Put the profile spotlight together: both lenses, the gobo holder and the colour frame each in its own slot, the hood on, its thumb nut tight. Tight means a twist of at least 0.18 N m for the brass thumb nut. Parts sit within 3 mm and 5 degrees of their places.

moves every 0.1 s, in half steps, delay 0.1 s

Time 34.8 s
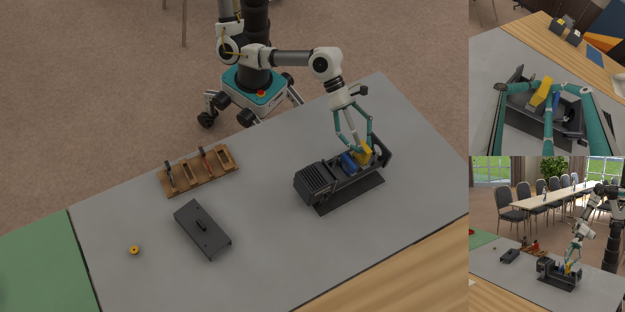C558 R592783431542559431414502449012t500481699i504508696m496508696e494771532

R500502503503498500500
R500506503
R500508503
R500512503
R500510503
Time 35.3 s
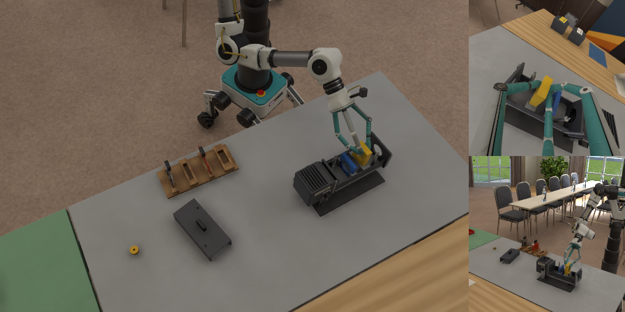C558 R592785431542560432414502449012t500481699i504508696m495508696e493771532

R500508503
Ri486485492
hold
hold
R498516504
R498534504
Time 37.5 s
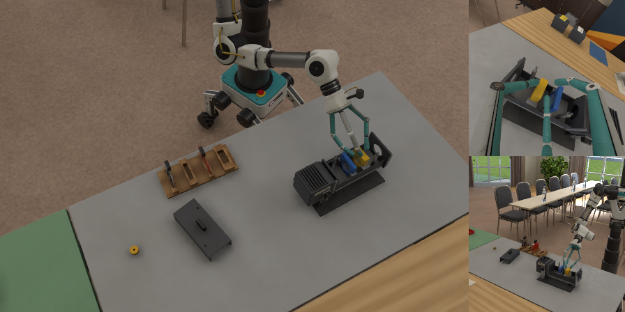C558 R588784433542560432414502449038t500475699i522513699m478513699e489772533

R373464507498502501500e393498506
R361482505498504501500e380496515
R357490503e375492522
R357492503e375488527
R357492503498504501500e377484533
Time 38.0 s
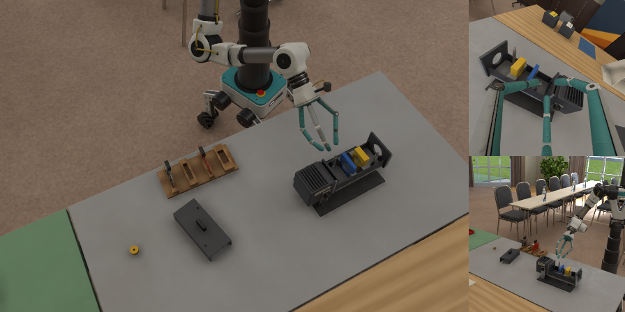C558 R560780433541560431413502450038t500475699i522513699m478513699e465772536

R357492503
R358492502497504500500
R357492501
R355494502498504501500e395470553
R355494502498504501500e400466556
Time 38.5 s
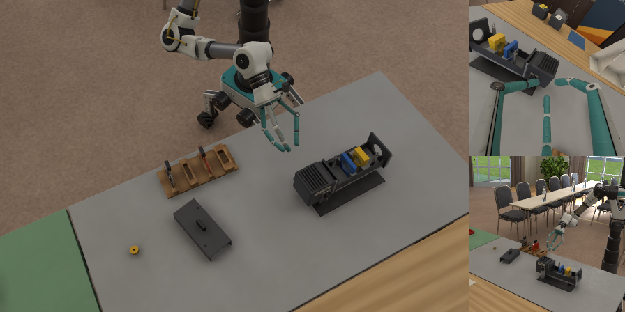C558 R529779433540559430412502452038t500475699i522513699m478513699e441767546

R355494502e407464558
R357492503498504501500e415464561
R357492503
R357492503498504501500
R355494502
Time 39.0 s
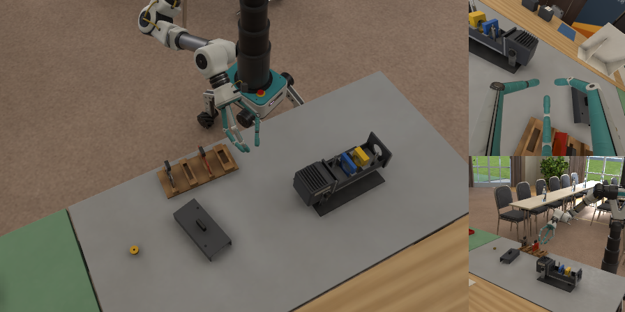C558 R499778433538559428411501454038t500475699i522513699m478513699e423760559

R355494502498504501500e437456558
R355494502498504501500e441454554
R355494502498504501500t500499500e444452552
R355494502498504501500e449450548
R357494501497504500500e452448542
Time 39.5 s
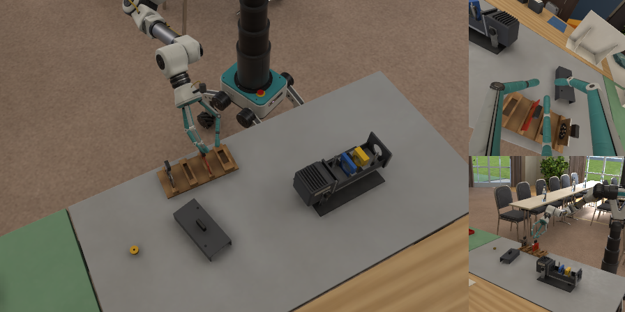C558 R468778433536558427410500456039t500474699i522513699m478513699e411750571

R357492501
R361494502498504501500e473466529
R368494501e489486521
R394504503500504500500e498496513
R429518501
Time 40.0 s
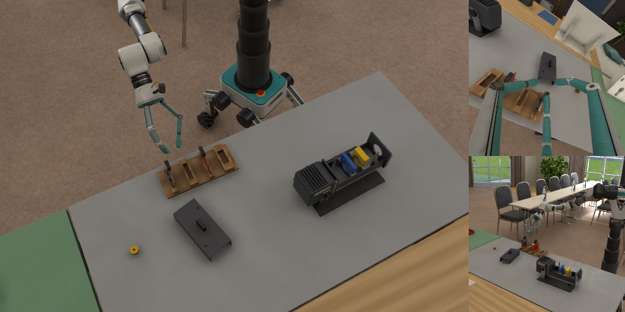C558 R439777432535557426409500458039t500474699i522513699m478513699e405744578

R464524502
hold
R498506501
hold
hold
hold
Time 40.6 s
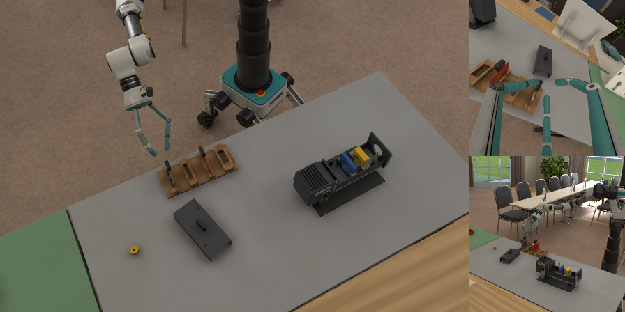C558 R434781432534557426409500458039t500474699i522513699m478513699e406744579

hold
hold
R506498500
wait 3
R503498500
hold
hold
R513518494497500505500
R524536487495500510500
